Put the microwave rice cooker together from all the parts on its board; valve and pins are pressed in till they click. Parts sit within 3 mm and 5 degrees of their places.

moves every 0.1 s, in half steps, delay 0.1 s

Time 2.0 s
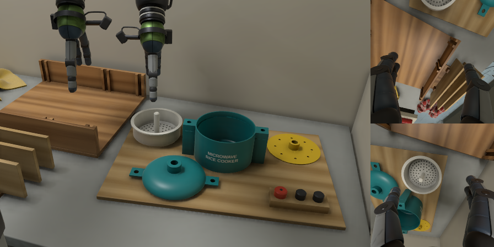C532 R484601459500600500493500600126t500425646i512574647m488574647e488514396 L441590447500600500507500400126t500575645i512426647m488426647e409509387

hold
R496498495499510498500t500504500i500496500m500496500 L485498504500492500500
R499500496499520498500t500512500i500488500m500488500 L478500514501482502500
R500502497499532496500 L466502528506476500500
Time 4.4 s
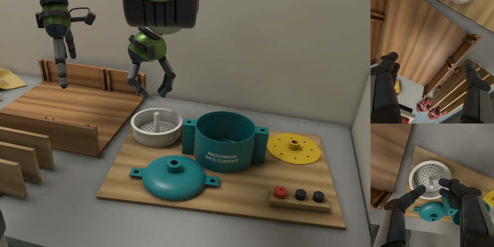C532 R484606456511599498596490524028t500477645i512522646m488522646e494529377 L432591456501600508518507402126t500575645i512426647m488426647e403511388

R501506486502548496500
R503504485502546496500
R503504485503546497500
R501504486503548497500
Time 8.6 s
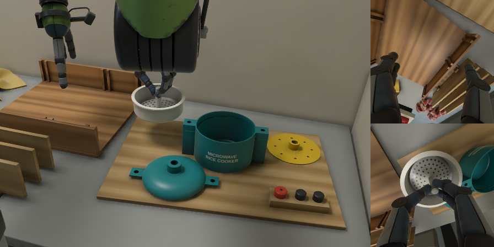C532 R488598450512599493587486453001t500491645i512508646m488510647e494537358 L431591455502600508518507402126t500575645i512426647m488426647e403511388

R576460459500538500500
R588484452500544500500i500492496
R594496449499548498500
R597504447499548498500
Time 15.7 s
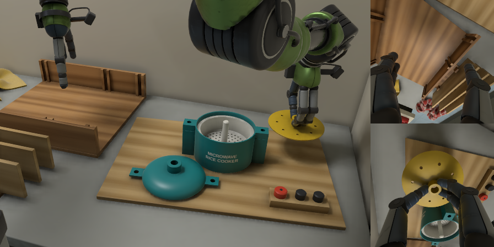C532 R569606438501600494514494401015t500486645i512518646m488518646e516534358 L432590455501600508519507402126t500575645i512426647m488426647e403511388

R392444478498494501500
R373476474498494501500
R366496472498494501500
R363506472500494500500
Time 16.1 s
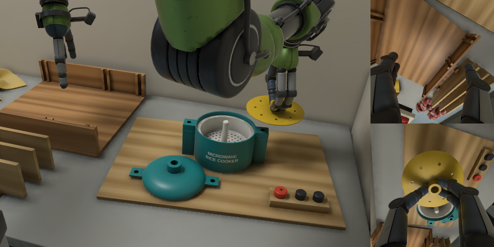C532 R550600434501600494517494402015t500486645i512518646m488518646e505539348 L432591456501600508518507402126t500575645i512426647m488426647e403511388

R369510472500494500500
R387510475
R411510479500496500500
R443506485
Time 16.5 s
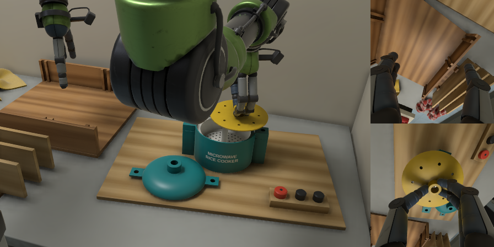C532 R532602431501600494520494402015t500486645i512518646m488518646e498541340 L431590455501600508518507402126t500575645i512426647m488426647e403511388

R471502493
hold
hold
hold
R499502498497500503500i500487495m500487495
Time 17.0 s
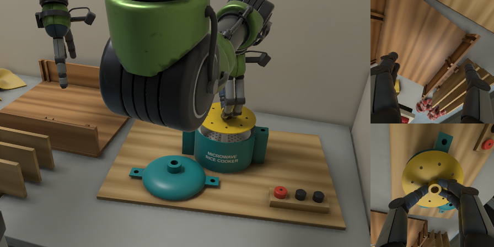C532 R527602430501600494521494402015t500486645i512518646m488518646e496541336 L432590456501600508518507402126t500575645i512426647m488426647e403511388

R498506501494500502500
R498510501494500502500
R498512501
R499516498
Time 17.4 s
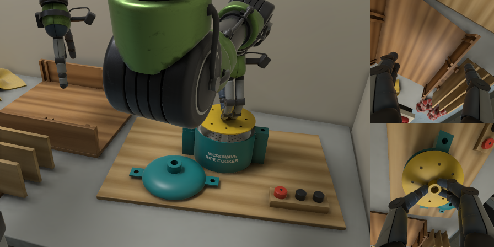C532 R527603430500600491521492403014t500486645i512518646m488518646e497541338 L432590455501600508518507402126t500575645i512426647m488426647e403511388

R497520497
R497524497
R497526497
R497524497
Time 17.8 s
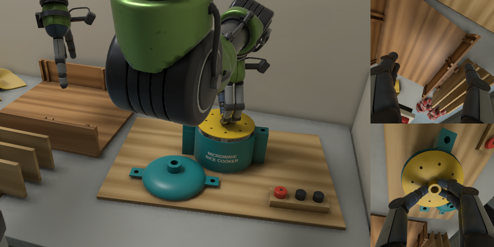C532 R527607430500600491521491403014t500486645i512518646m488518646e497541338 L432590456501600508518507402126t500575645i512426647m488426647e403511388

R499520498
Rt500513495
hold
hold
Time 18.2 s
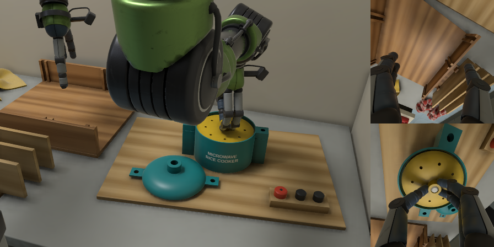C532 R527611430500600491521491403014t500486645i512518646m488518646e497541339 L432590456501600508518507402126t500575645i512426647m488426647e403511388

hold
Rt500507498i500494498m500493498
R497498497t500501500i500499500m500500501
R497496497t500499500i500501500m500502500
R496492495t500497500i500502500m500502500
R489474491t500496499i500503499m500503499
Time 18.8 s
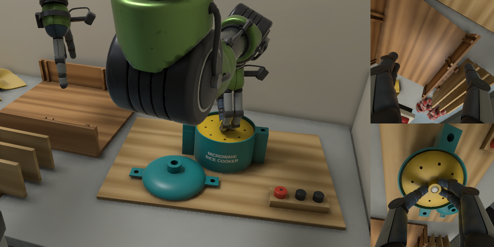C532 R527610430500600491521491403018t500484645i512519647m488520647e497541339 L432591456501600508518507402126t500575645i512426647m488426647e403511388

R476456478t500490500i500508500m500508500
R447456456t500485500i500515500m500511500
R418468431502500499500i500510500m500508500
R396486415t500493500i500504500
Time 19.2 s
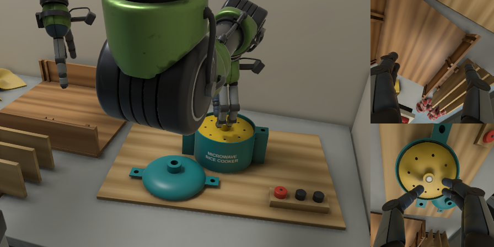C532 R522605426500600491521491403040t500472645i512530646m488528647e495542335 L432591456501600508518507402126t500575645i512426647m488426647e403511388

R391498409502500499500m500502500
R399518415
R411538426502500499500
R435554445
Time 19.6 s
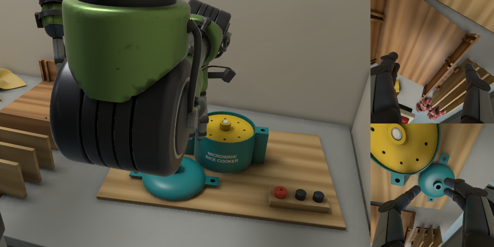C532 R505605412501600492521492403046t500468645i512531646m488531646e490541317 L431590455502600508518507402126t500575645i512426647m488426647e403511388

R460560466
R480546483
hold
R496508495
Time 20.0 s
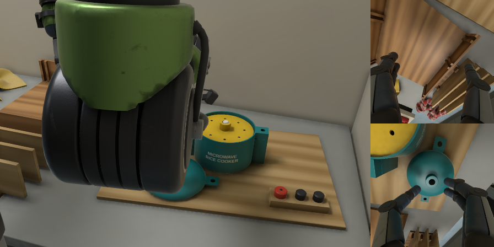C532 R498614406502600492521492402046t500468645i512531646m488531646e491539309 L431590455501600508518507402126t500575645i512426647m488426647e403511388

hold
hold
hold
R500514500t500504500i500496500m500495500
R500530500
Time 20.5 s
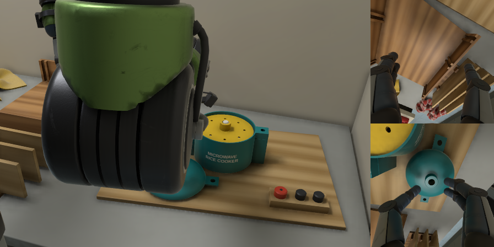C532 R498615406501600492521492402046t500468645i512531646m488531646e491539309 L431590455501600508518507402126t500575645i512426647m488426647e403511388

R500542503t500504500i500496500m500495500
R500540500t500504500i500496500m500495500
R500528500t500504500i500496500m500495500
Rt500504500i500496500m500495500
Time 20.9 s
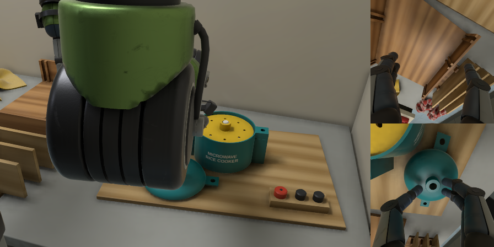C532 R498621407501600492521492402034t500473645i512526646m488524646e491540311 L431590456501600508518507402126t500575645i512426647m488426647e403511388

Rt500504500i500496500m500495500
Rt500504500i500496500m500499500
Rt500504500i500496500m500501500
Rt500504500i500496500
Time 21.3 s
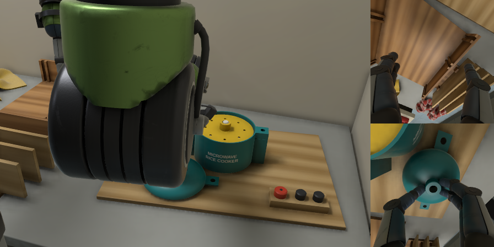C532 R498622407501600492521492402027t500478645i512522646m488521647e491540311 L431590455501600508518507402126t500575645i512426647m488426647e403511388

Rt500502499i500498499m500497499
R499494498t500509497i500493498m500491498
R499474498t500515494i500487496m500486496
R499448498i500488496m500488496
R499416498
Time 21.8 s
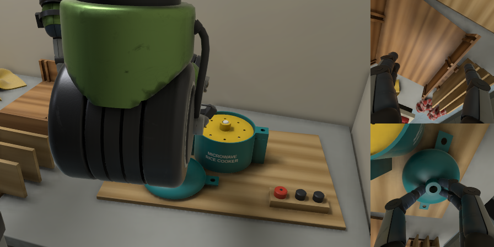C532 R498620407501600492521492402021t500481644i512519646m488519646e491540311 L432590456501600508518507402126t500575645i512426647m488426647e403511388

R497394497t500514495i500488496m500488496
R499380498t500516494i500487496m500486496
R504378502t500518493i500485495m500485495
R528400521t500519492i500484494m500484494
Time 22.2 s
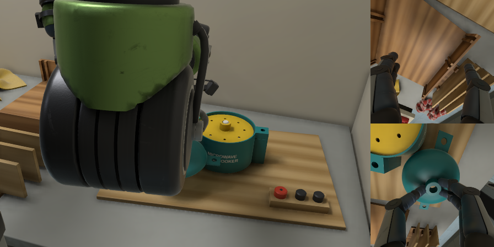C532 R498603407501600493521493402021t500481644i512519646m488519646e490539308 L431590455501600508518507402126t500575645i512426647m488426647e403511388

R553430541498502501500
R577462560
R589482571
R595496574499502498500
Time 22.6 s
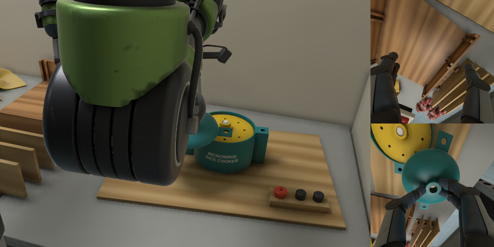C532 R505593412501600492520492402021t500481644i512519646m488519646e490540315 L431590455502600508518507402126t500575645i512426647m488426647e403511388

R591502570
R576510556
R555514540502502499500
R532512522
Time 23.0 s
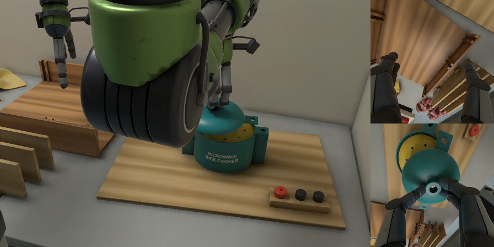C532 R520593424501600491519491402021t500481644i512519646m488519646e493542330 L432591456501600508519507402126t500575645i512426647m488426647e403511388

R513506510
hold
hold
hold
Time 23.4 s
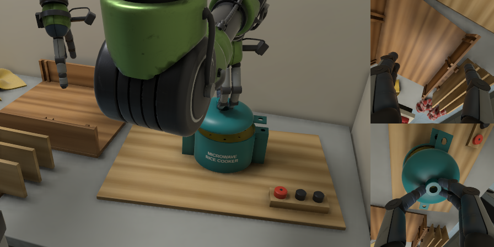C532 R525595428501600492519492402021t500481644i512519646m488519646e495542334 L432590455501600508518507402126t500575645i512426647m488426647e403511388

hold
R511500507498498501500
R519504513498496501500
R519512513
R511520507
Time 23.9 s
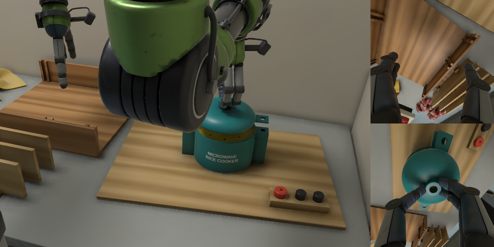C532 R526596429501600492520492402021t500481644i512519646m488519646e496541336 L432590455501600508518507402126t500575645i512426647m488426647e403511388

R503526500
R500528497
R497524497
R497518497
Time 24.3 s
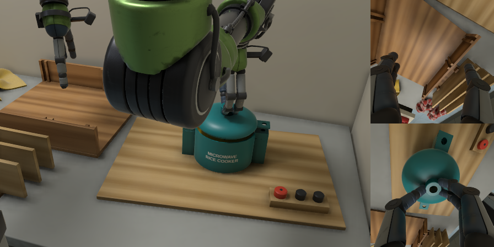C532 R528601430501600491520491402021t500481644i512519646m488519646e497541337 L432590456501600508518507402126t500575645i512426647m488426647e403511388

R499512498
R499510498
hold
hold
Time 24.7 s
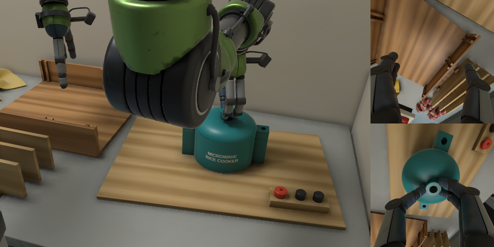C532 R528603430501600491520491402021t500481644i512519646m488519646e497541337 L432590456501600508518507402126t500575645i512426647m488426647e403511388

hold
Rt500514495i500488496m500488496
R497498497t500505499i500496499m500496499
R497496497t500499500i500501500m500501500
R499492496t500498500i500502500m500502500
R507476489t500497500i500503500m500503500
R520458478m500503500
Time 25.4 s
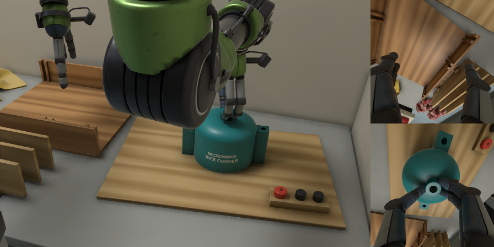C532 R527603430501600491520491402025t500479645i512521646m488521647e497541337 L432591456501600508518507402126t500575645i512426647m488426647e403511388

R546458453499502498500i500502500
R571470429497504500500t500500499
R590490411
R596504406497504500500m500501500
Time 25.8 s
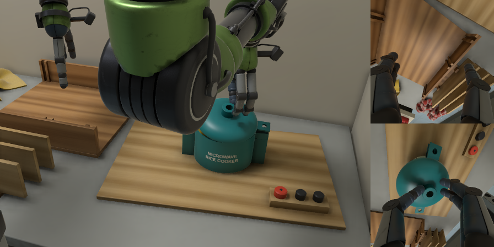C532 R534597424501600491519491402030t500476645i512523646m488523647e496542335 L431591456502600508519507402126t500575645i512426647m488426647e403511388

R596522406496504498500t500499501i500501500
R593536408497504497500t500498501m500501500
R590552411497504497500t500498501i500501500
R585562415497504497500
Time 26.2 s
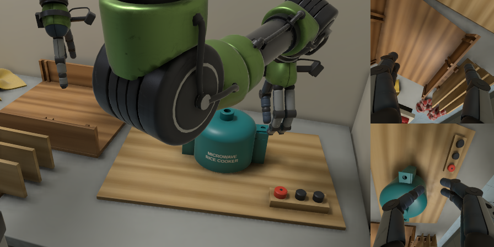C532 R550600408501599490517490402031t500476645i512524646m488524647e495542332 L432590455501600508518507402126t500575645i512426647m488426647e403511388

R583570416
R579572420497504500500t500499500
R567566430
R551550446499502498500
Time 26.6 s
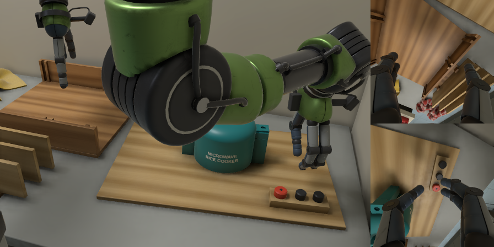C532 R564611395501599489515489402033t500475645i512524646m488525647e498542333 L432590456502600508518507402126t500575645i512426647m488426647e403511388

R531532466
hold
hold
hold
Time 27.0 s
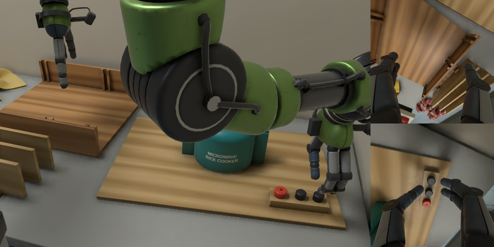C532 R572618388501599488514488402033t500474645i512525646m488525647e501541334 L432590455501600508518507402126t500575645i512426647m488426647e403511388

R497498497
hold
hold
R499514498t500503500i500496500m500496500
R498530501t500504500m500495500
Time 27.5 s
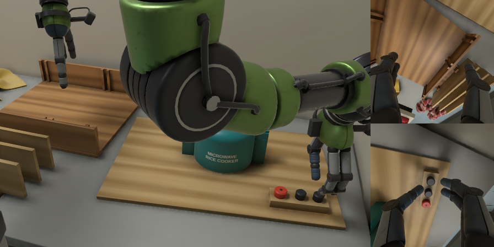C532 R572618388501599488514488402033t500474645i512524646m488525647e501541334 L432590455501600508518507402126t500575645i512426647m488426647e403511388

R498540501t500504500i500496500m500495500
R498538501t500504500i500496500m500495500
R498526501t500504500i500496500m500495500
Rt500504500i500496500m500495500
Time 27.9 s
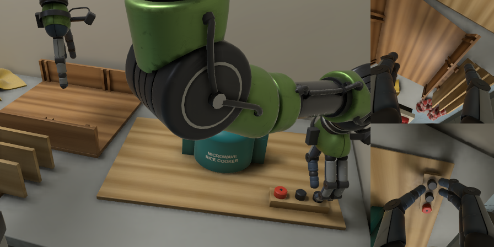C532 R572624388501599488514488402024t500478645i512520646m488519647e502541335 L432590455501600508518507402126t500575645i512426647m488426647e403511388

Rt500504500i500496500m500495500
Rt500504500i500496500m500495500
Rt500504500i500496500m500495500
Rt500499500i500499500m500499499
